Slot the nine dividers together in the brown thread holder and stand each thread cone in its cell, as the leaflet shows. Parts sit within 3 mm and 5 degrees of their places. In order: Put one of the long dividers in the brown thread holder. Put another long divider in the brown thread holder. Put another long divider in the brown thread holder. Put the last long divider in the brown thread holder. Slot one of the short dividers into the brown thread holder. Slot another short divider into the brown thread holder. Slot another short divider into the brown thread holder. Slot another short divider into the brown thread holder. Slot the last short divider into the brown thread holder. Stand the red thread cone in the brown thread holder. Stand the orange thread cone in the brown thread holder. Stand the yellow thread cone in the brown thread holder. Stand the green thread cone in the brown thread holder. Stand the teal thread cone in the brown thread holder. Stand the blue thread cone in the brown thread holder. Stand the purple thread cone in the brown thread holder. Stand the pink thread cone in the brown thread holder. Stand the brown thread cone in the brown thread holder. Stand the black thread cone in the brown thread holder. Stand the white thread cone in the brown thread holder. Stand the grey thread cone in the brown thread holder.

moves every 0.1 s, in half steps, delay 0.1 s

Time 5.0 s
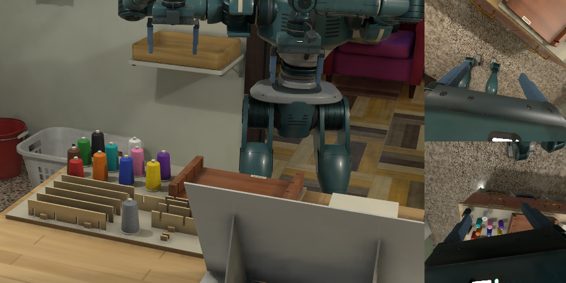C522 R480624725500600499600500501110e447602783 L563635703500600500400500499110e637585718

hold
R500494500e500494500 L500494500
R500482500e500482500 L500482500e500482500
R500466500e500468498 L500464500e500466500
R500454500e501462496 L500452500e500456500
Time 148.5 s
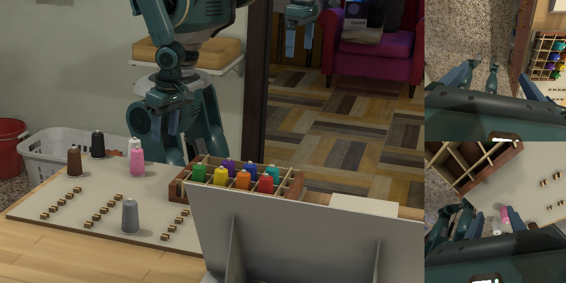C522 R473664667491599509435501424051e455539669 L566618716500600500449499414110e591568787

R433528527503516507500
R461528516503512505500
R483522507
R495510503500502502500
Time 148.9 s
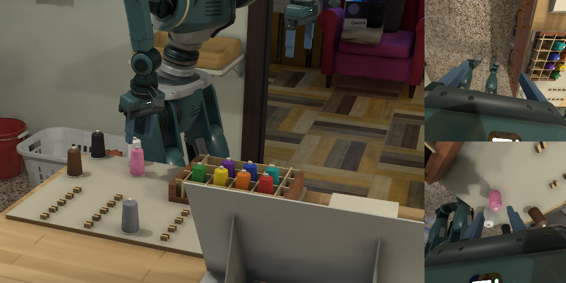C522 R461670672489599513427500432051e457542666 L566618716500600500449499414110e591568787

hold
hold
hold
R500510498
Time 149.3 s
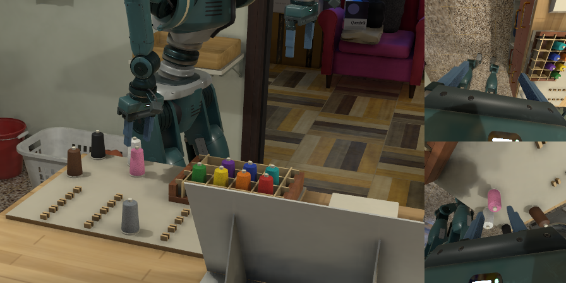C522 R461671672488599512426500432051e459542666 L566618716500600500449499414110e591568787

R500522498
R500536500e516536476
R502544500e494546475
R500538502
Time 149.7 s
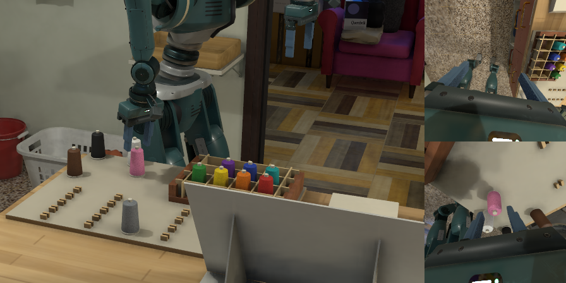C522 R461677672488599512427500432051e460549661 L566618716500600500449499414110e591568787

R498524500
R500512498
hold
hold
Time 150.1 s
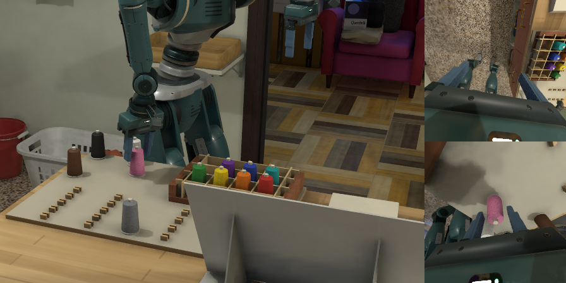C522 R461681672488599512426500432051e458553660 L566618716500600500449499414110e591568787

R500498500500500500460
R500498500500500500460
R500500500500500500460
R500500500500500500465
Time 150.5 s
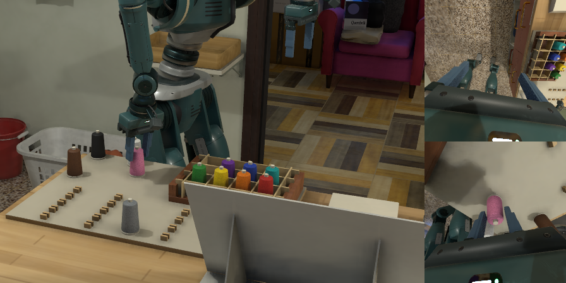C522 R461681672488599512426500432034e458553660 L566618716500600500449499414110e591568787

hold
hold
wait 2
R500484500
R502464498e511462518
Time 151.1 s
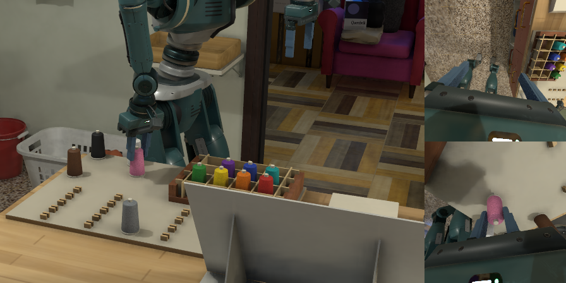C522 R461680672488599512426500432033e459551660 L566618716500600500449500414110e591568787

R515440494e488444534
R530426489e466438547
R554430479
R576444468
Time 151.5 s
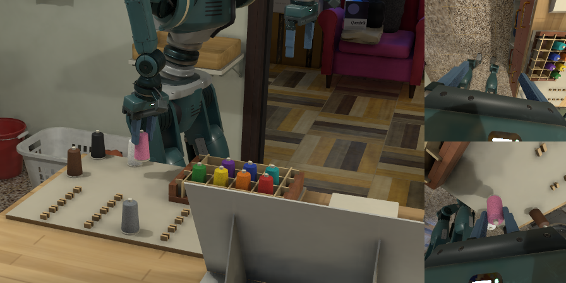C522 R468666669489599512426499432033e454539669 L566618716500600500449499414110e591568787

R592462459
R598476458
R599488456
R599498456e540534468
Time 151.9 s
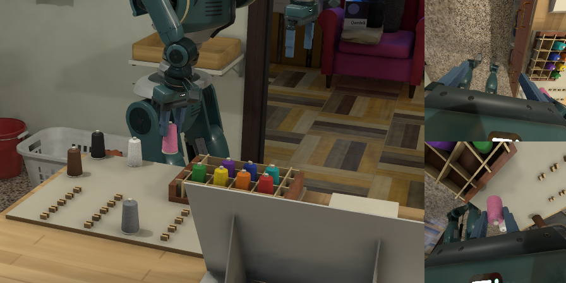C522 R489659660488599512426499432033e456542666 L566618716500600500449500414110e591568787

R592508459e550534470
R583516463
R555524475
R526526488
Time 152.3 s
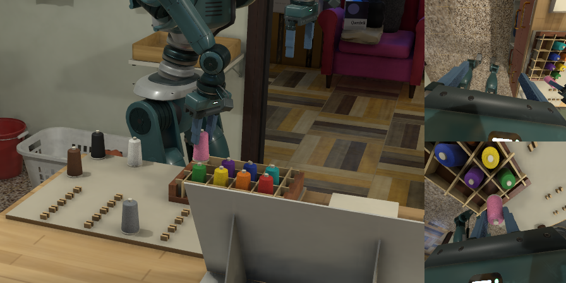C522 R506663653488598513426499432033e467550660 L566618716500600500449500414110e591568787

R509516495
R502506498
hold
hold
R500512500
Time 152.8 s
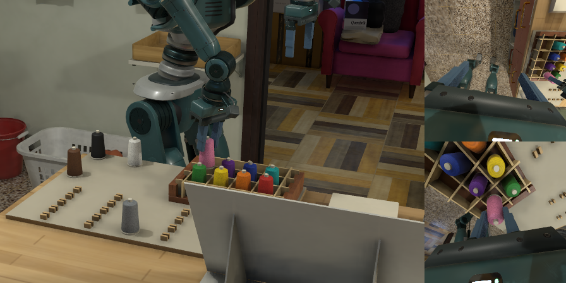C522 R507665652488599512426500432033e468552659 L566618716500600500449500414110e591568787

R500526502
R500540502
R500546500
R500540500
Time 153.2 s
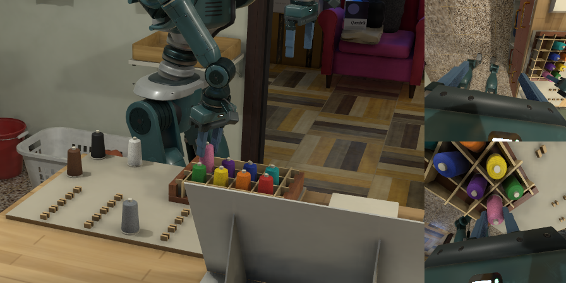C522 R507671653488599512426500432033e472557657 L566618716500600500449500414110e591568787

R500526500
R500514500
R500508500
R500504500
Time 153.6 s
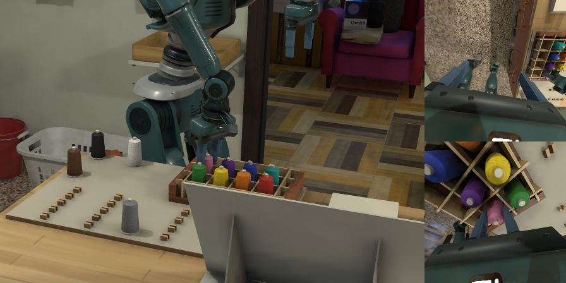C522 R507677653488599512426500432033e474559656 L566618716500600500449500414110e591568787

hold
hold
R500502500500500500510
hold
hold
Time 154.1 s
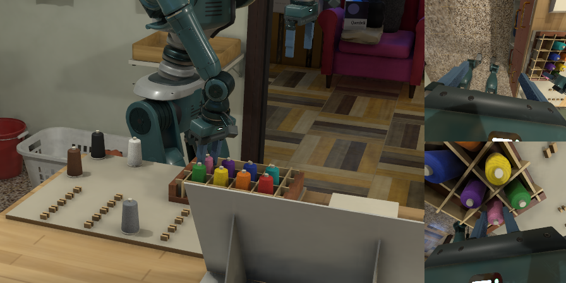C522 R507677653488599512426500432038e474560656 L566618716500600500449499414110e591568787

hold
R500488500
R500468500
R490444500501494496500
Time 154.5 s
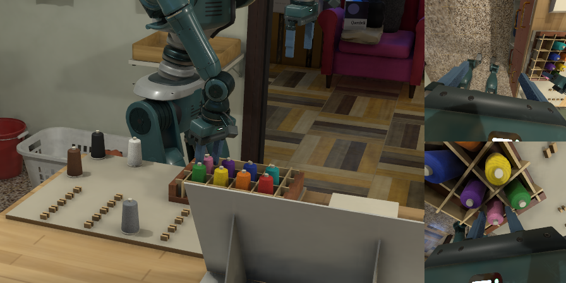C522 R507675652488599512426500432043e473557657 L566618716500600500449500414110e591568787

R473424504500482490500
R446430509500474486508
R416458516501468484500e392462538
R397486521501466484500e403468544
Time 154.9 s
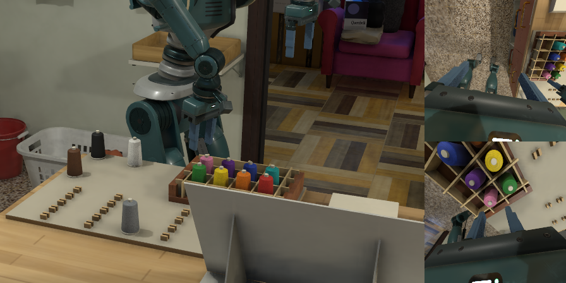C522 R498661653495599511437505423051e452548664 L566618716499600500449499414110e591568787

R393498520499466484500e416470551
R393500520499466484500
R391498520497466483500
R391500520496466485500
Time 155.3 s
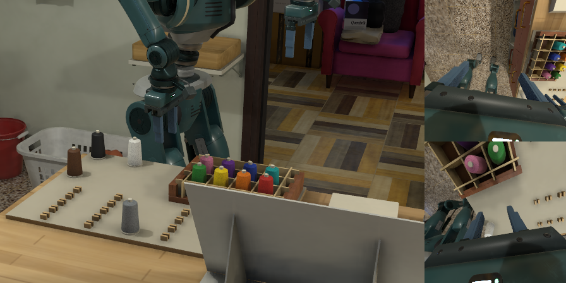C522 R475660658506599510460511409051e434542676 L566618716499600500449499414110e591568787

R391502520494468485500
R391502520494468485500
R391504520494466485500
R391508520492466485500
